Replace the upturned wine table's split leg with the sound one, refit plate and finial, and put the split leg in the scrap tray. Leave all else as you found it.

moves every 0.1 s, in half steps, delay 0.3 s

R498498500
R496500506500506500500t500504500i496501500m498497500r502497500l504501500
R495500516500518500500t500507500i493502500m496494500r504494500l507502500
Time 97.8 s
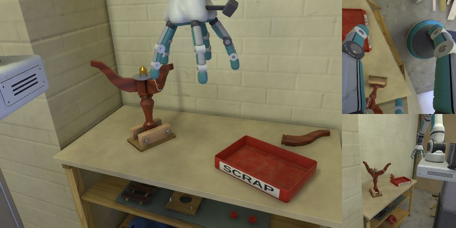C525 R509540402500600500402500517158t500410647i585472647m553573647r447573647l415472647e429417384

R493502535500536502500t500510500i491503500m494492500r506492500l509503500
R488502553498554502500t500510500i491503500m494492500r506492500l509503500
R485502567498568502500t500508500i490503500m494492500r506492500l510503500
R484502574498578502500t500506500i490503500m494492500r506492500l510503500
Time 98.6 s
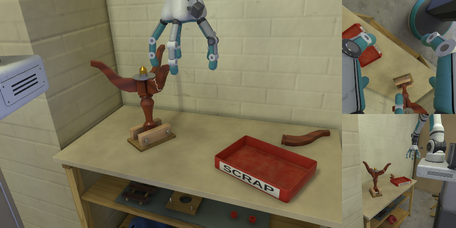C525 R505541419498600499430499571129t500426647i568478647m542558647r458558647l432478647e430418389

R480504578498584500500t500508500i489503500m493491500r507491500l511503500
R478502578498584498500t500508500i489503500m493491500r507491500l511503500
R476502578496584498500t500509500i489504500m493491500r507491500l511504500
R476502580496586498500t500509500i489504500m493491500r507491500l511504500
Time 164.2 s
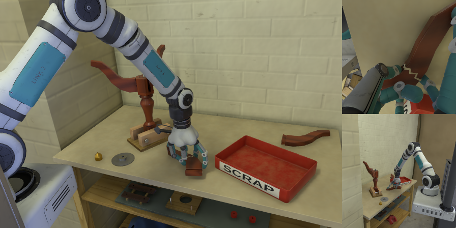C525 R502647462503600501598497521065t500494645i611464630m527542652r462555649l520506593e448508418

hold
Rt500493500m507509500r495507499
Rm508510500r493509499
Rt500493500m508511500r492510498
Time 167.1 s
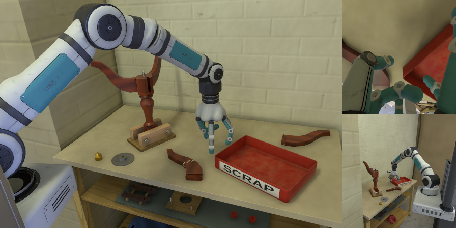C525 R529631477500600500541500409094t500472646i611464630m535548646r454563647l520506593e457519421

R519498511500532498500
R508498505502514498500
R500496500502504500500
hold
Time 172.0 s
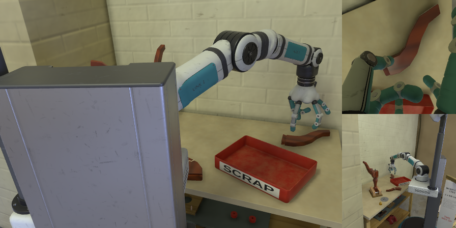C525 R618631499500600500489500401094t500472646i611464630m535548646r454563647l520506593e539544439

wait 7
R500514498
R500532498
R500550498
R500556498500498500500
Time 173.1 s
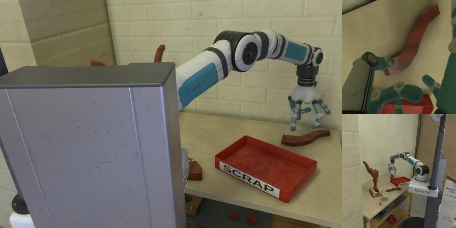C525 R618631499500600500489500401091t500474646i611464630m534547647r455561647l520506593e539543439

R500554496
R498546496500500500500
R498534498
R498522500
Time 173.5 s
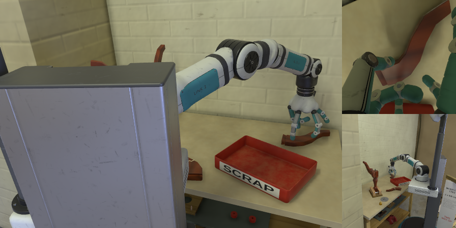C525 R618643499500600500490500400091t500474646i611464630m534547647r455561647l520506593e540549440

R498510500
hold
hold
hold
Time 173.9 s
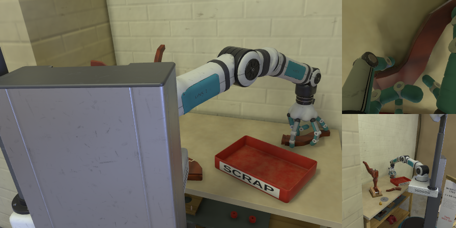C525 R618650499500600500490500401091t500474646i611464630m534547647r455561647l520506593e541555441

Rt500513501m492489501r511485502
Rt500518496m496494503r512484502
Rt500521493m496494503r512484501
Rt500523488m495493502r512485499
Rt500521489m493491501r512484499
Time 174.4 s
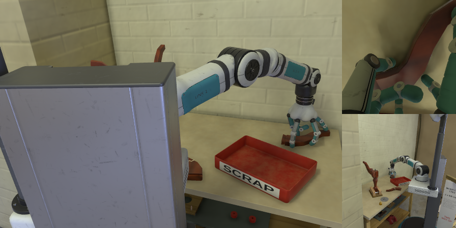C525 R619650499500600500490500401077t500480647i611464630m530542647r460554648l520506593e541555441

Rm493490500
Rt500516491m492487499r512480498
Rr512479498
hold
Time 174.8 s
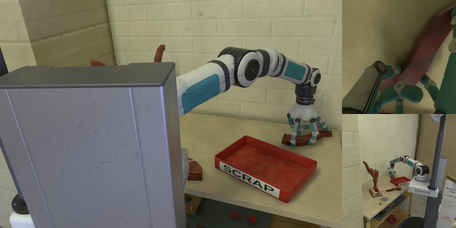C525 R619650499500600500490500401065t500493644i611464630m528541651r464553649l520506593e541555441

hold
R498480498r509485499
R498458498
R496432498500498500500m492487498
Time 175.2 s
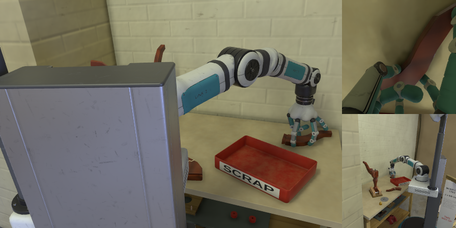C525 R619650499500600500490500401064t500493645i611464630m528540651r463552649l520506593e541555441

R492420497498490498500
R477414494489462493500t500515490
R461418489479432488500r507487500
R449426490475416484500
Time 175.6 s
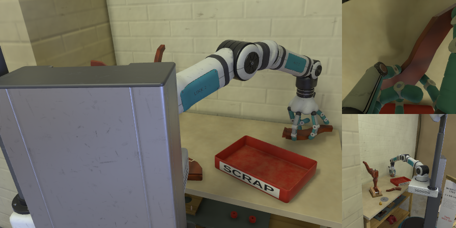C525 R618640499500600499491500400065t500493645i611464630m528541652r463553649l520506593e540550440

R447436492471414484500
R447442494469414486500
R450448498467414489500
R452450502465414489500
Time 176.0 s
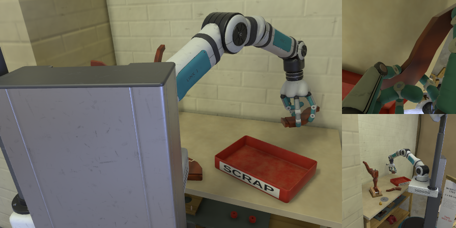C525 R610624497513598488539484409065t500494645i611464630m527541652r463553649l520506593e532531440

R452452506461414489500
R452452506459416491500
R452454506457418491500
R452454506455420492500
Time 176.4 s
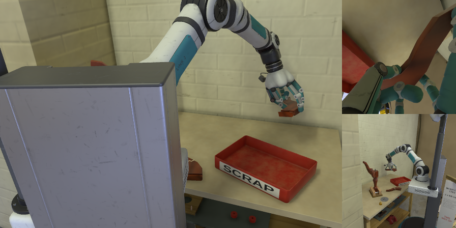C525 R601613497533592479581461458065t500494645i611464630m527541652r463553649l520506593e519516440

R452456508453422490500
R452456508449424490500
R452456508447424490500
R454456506445426488500
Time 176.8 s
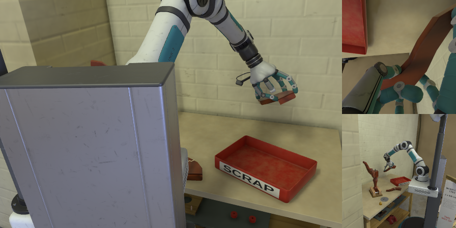C525 R591603498554581477584452526065t500494645i611464630m527541652r463553649l520506593e508506438

R454456506443430486500
R454456508441432485500
R454456508439434485500
R454458506436436483500
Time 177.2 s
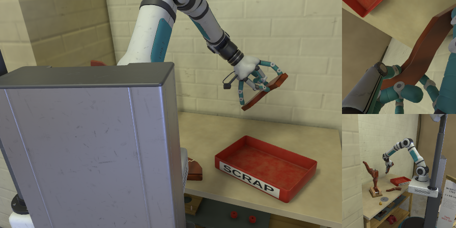C525 R582594500572567483549469582065t500494645i611464630m527541652r463553649l520506593e497499435

R456458503436438479500
R456458503434440477500
R456456505434442475500
R456458505434446473500
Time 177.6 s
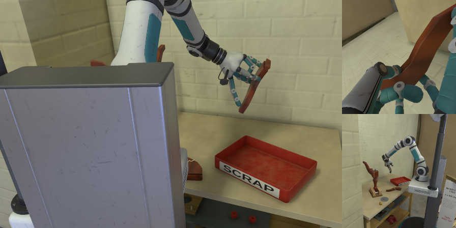C525 R572584503585552494500510599065t500494644i611464630m527541652r463553649l520506593e489493430

R456458505431448469500
R456458505431450467500
R458458503433452465500
R458458503433454461500
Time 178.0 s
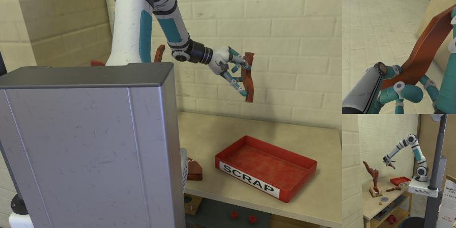C525 R563575505593536511469559575065t500494644i611464630m527542652r463554649l520506593e483489423

R458458503432456457500
R458460503432458455500
R460462503436460455500
R466466503445468458500
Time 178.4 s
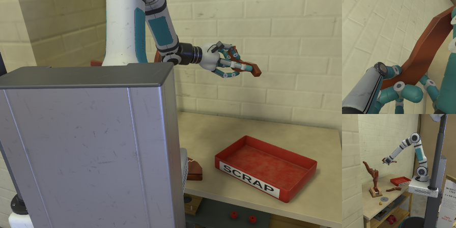C525 R554566507593520530472593523065t500494644i611464630m527542652r462554649l520506593e478485415

R474472502457476463500
R484482501472484476500
R492490499485490487500
R498494498494496494500
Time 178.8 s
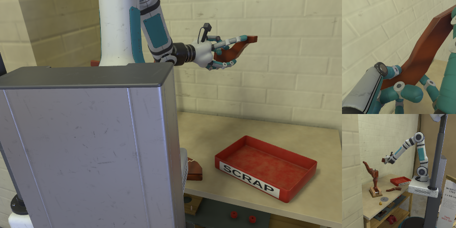C525 R545558508587509548504597475065t500494644i611464630m527542652r462554649l520506593e475483406

hold
hold
hold
hold
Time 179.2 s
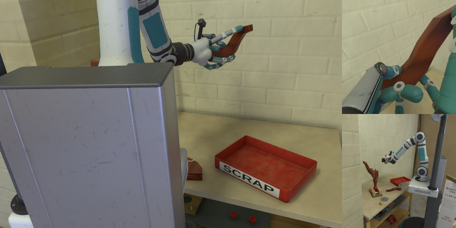C525 R543556509585506553515593466065t500494644i611464630m527542652r462554649l520506593e475482403

hold
R504500496
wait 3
B499502500
B497509500
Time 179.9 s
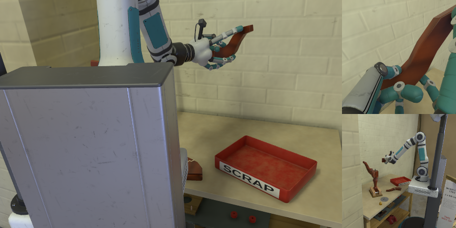C525 R543556509585506553514593466065t500494644i611464630m527542652r462554649l520506593e475482403

R500498498 B494519500
B492529500
B489537500
B487544500
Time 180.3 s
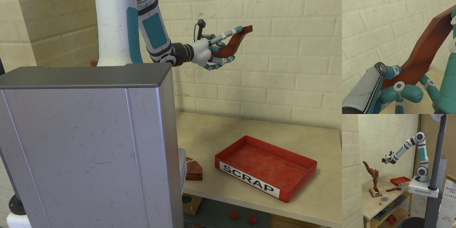C525 R542557508585507553514593466065t500494644i611464630m527542652r462554649l520506593e473482403

B485549499
B484552499
B483554500
B484554500
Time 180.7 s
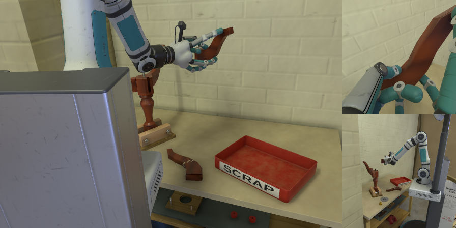C525 R524556506585506553514593466065t500494644i611464630m527542652r462554649l520506593e458482401

B485551500
B486546500
B487541500
B489534499
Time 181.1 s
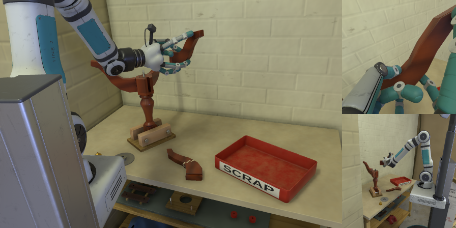C525 R500556503585506553514593466065t500494644i611464630m527542652r462554649l520506593e434482398

B492525500
B496515500
hold
hold
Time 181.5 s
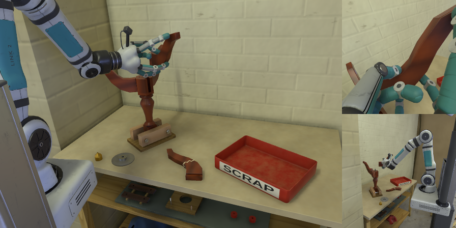C525 R482556501585506552514593466065t500494644i611464630m527542652r462554649l520506593e415482396

hold
hold
hold
hold
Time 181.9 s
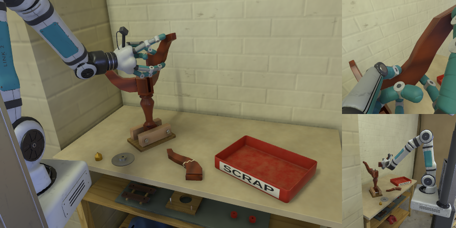C525 R481556501585506552514593466065t500494644i611464630m527542652r462554649l520506593e412482396

hold
hold
R494508506498502498500
R485518515
R481524520496502498500
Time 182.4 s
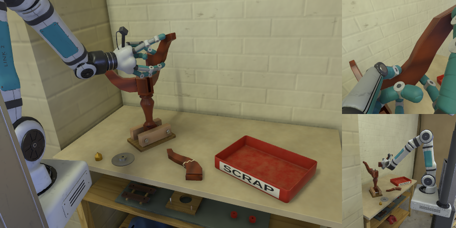C525 R480556501585506553514593466065t500494644i611464630m527542652r462554649l520506593e412482396

R485526515496502496500
R492526507
R498522500
R502512498
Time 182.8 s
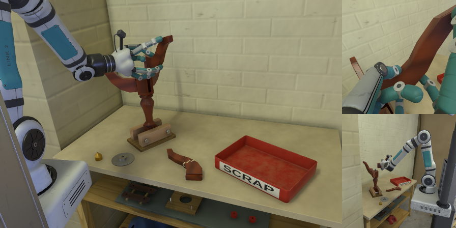C525 R478560504586506551515592464065t500494644i611464630m527542652r462554649l520506593e412483401

hold
hold
hold
R500498496502498498500
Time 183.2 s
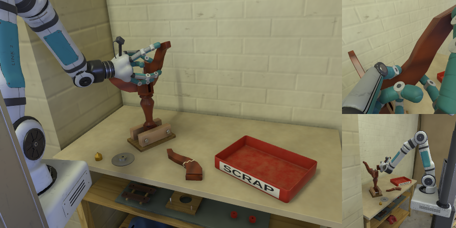C525 R477565505586506551516591463065t500494644i611464630m527542652r462554649l520506593e412485406

R500502496
R502504498504496496500
R502504498504496494500
R502508496502496496500
R502512498502498498500
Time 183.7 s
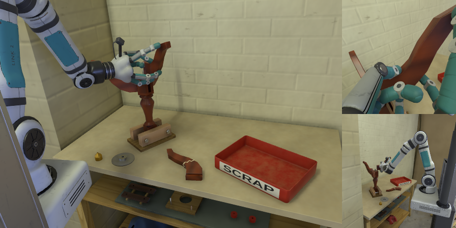C525 R477565505586505552517592464065t500494644i611464630m527542652r462554649l520506593e412485407

R502514498502498498500
R502514498
R502510498
hold
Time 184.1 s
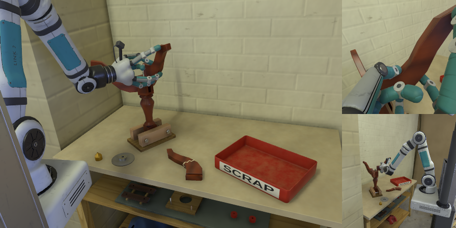C525 R477567505584501554521592466065t500494644i611464630m527542652r462554649l520506593e413486409

hold
R502512498
R500528500
R500536500
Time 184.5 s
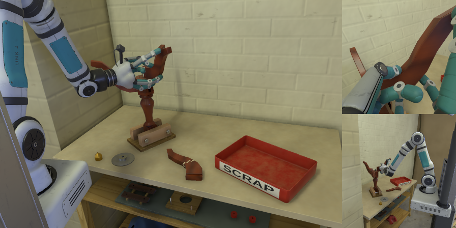C525 R477569505584501555521592466065t500494644i611464630m527542652r462554649l520506593e414487411

R500538500
R502538500
R502534502
R500528502
